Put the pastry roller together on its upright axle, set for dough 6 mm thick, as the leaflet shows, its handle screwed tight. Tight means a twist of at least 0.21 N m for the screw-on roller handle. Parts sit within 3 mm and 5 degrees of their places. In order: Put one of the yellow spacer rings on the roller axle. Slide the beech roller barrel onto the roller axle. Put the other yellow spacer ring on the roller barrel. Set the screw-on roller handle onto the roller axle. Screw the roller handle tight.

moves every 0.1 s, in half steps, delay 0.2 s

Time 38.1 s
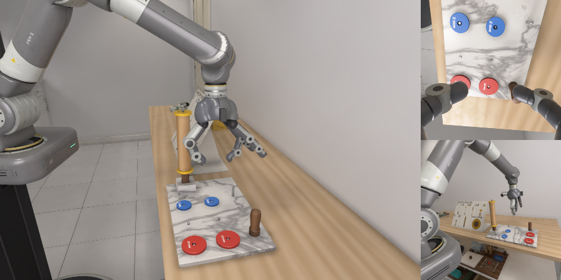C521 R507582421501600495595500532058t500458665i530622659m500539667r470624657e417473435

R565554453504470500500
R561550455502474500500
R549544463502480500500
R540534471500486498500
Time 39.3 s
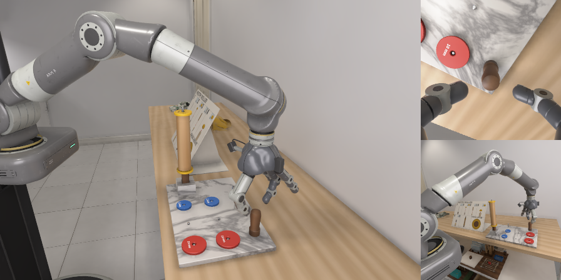C521 R531604402500600500576500565058t500458665i530622659m500539667r470624657e440501420

R498534500m500496494
R500540500m500496498
R500536500500498500500t500501498
R500526500t500501500
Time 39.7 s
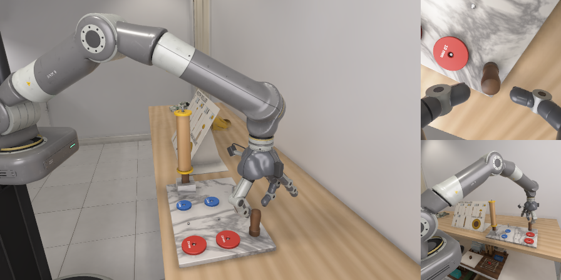C521 R531608402500600500576500565048t500463660i530624657m500534661r470624657e441503420

R500516500t500502501
R498510500t500500502
R500506500t500500501i500498502m500496499r500498502
R500502500t500501500i500501500m500499500r500501500
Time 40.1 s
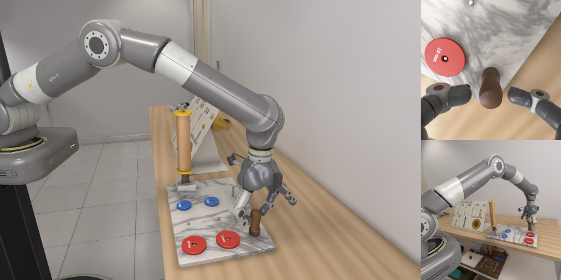C521 R531614402500600500576500565044t500464657i530625657m500531660r470624657e442506419

Rt500500499i500500501m500498499r500500501
Rt500502499i500496504m500496499r500496504
Rt500503500i500500499m500497500r500500499
Rt500507500i500501499m500496501r500501499
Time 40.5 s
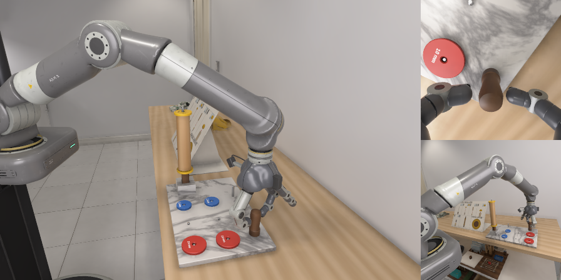C521 R531615402500600500576500565042t500465658i530625657m500529660r470625657e443506419

Rm500496501
Rt500505500m500495500
Rt500504500m500495500
Rt500503500m500495500
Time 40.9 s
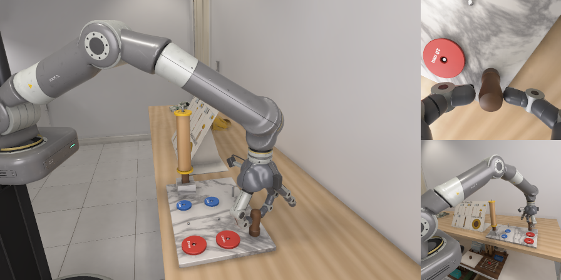C521 R531615402500600500576500565032t500470658i530624657m500525660r470624657e443506419

Rt500499500m500499500
Rt500501498i500498502m500495497r500498502
Rt500504497i500493506m500491495r500493506
Rt500507497i500493506m500489495r500493506
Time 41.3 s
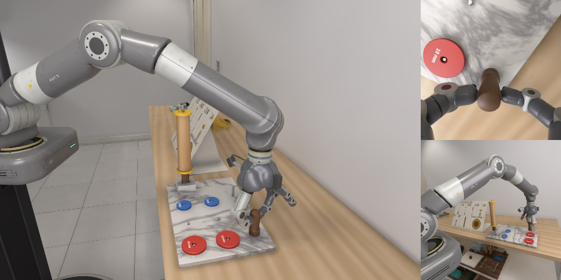C521 R531615402500600500576500565027t500472658i530624657m500522661r470624657e443506419

Ri500492506m500491496r500492506
Rt500508498i500492506m500489496r500492506
Ri500492506r500492506
Ri500492505r500492505
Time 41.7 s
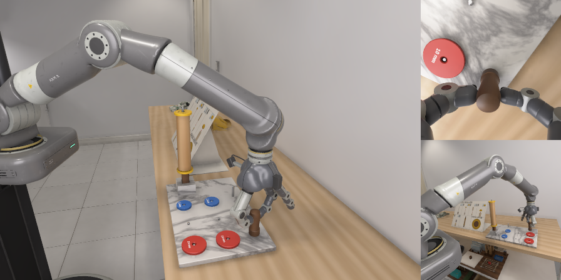C521 R531615402500600500576500565024t500473657i530615665m500520659r470615665e443506419

Ri500492505r500492505
R500498500i500492505m500488494r500492505
R500490500i500492505r500492504
R500480500
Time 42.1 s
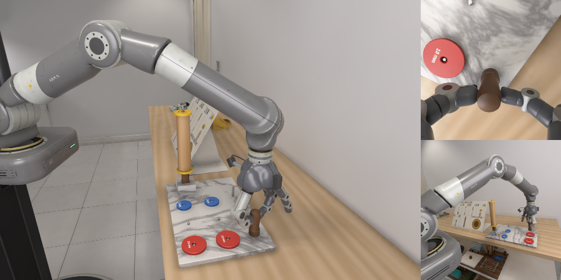C521 R531615402500600500576500565024t500473658i530606671m500520660r470606671e443506419

R496462502500496500500
R492446504500492500500i500499500r500495502
R486428506500482500500
R480418512500470500500
